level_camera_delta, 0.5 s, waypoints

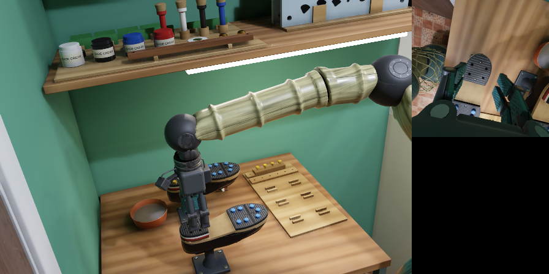R -87 613 756, 0 100 0, -26 0 97, 66. Base. Camera 792, -5 46 88, 100 10 0

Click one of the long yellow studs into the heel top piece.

R571481579499500504452 B500500500
